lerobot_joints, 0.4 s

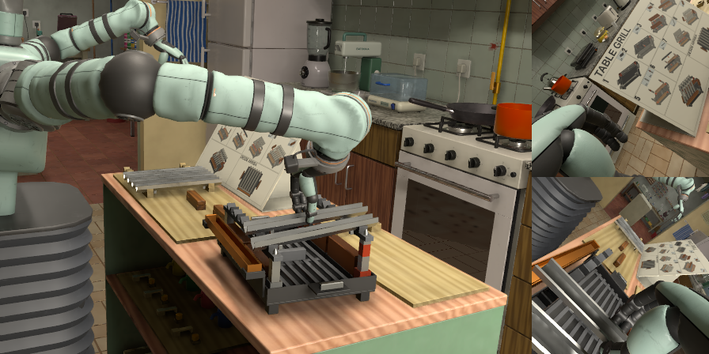R joints 68 97 -75 66 -64 101 42, 432 -524 1013, 9 3 -100, 12 99 4, 17, tips 12 25 104, 18 54 105, 3 55 105. L joints 50 84 -18 99 120 -90 28, 509 369 1117, 0 -1 -100, -90 44 0, 40, tips 13 -13 104, 18 -65 105, 3 -66 105. Torso joints 249. Base. Camera -73 -1350 1340, 44 86 -27, 89 -45 4
{"right_j1.pos": 67.6, "right_j2.pos": 97.0, "right_j3.pos": -74.6, "right_j4.pos": 66.2, "right_j5.pos": -63.9, "right_j6.pos": 101.4, "right_j7.pos": 42.2, "right_grip.pos": 21, "right_thumb_x.pos": 12.4, "right_thumb_y.pos": 24.5, "right_thumb_z.pos": 104.4, "right_index_x.pos": 17.6, "right_index_y.pos": 53.9, "right_index_z.pos": 105.1, "right_middle_x.pos": 3.2, "right_middle_y.pos": 54.9, "right_middle_z.pos": 104.7, "left_j1.pos": 50.4, "left_j2.pos": 84.5, "left_j3.pos": -17.7, "left_j4.pos": 98.6, "left_j5.pos": 120.1, "left_j6.pos": -90.3, "left_j7.pos": 27.8, "left_grip.pos": 49, "left_thumb_x.pos": 12.9, "left_thumb_y.pos": -13.1, "left_thumb_z.pos": 104.3, "left_index_x.pos": 17.8, "left_index_y.pos": -65.4, "left_index_z.pos": 105.2, "left_middle_x.pos": 3.2, "left_middle_y.pos": -65.6, "left_middle_z.pos": 105.0, "t1.pos": 249.2, "forward.pos": 0.0, "left.pos": 0.0, "turn_left.pos": 0.0}

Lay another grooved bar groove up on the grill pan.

{"right_j1.pos": 67.0, "right_j2.pos": 96.8, "right_j3.pos": -75.4, "right_j4.pos": 66.3, "right_j5.pos": -62.9, "right_j6.pos": 100.0, "right_j7.pos": 41.9, "right_grip.pos": 19, "right_thumb_x.pos": 12.0, "right_thumb_y.pos": 24.6, "right_thumb_z.pos": 104.3, "right_index_x.pos": 17.6, "right_index_y.pos": 53.9, "right_index_z.pos": 104.9, "right_middle_x.pos": 3.2, "right_middle_y.pos": 54.9, "right_middle_z.pos": 104.7, "left_j1.pos": 50.5, "left_j2.pos": 84.6, "left_j3.pos": -17.7, "left_j4.pos": 98.7, "left_j5.pos": 120.2, "left_j6.pos": -90.3, "left_j7.pos": 27.9, "left_grip.pos": 49, "left_thumb_x.pos": 13.0, "left_thumb_y.pos": -12.9, "left_thumb_z.pos": 104.2, "left_index_x.pos": 17.7, "left_index_y.pos": -65.4, "left_index_z.pos": 105.1, "left_middle_x.pos": 3.3, "left_middle_y.pos": -65.6, "left_middle_z.pos": 105.0, "t1.pos": 248.9, "forward.pos": 0.0, "left.pos": 0.0, "turn_left.pos": 0.0}
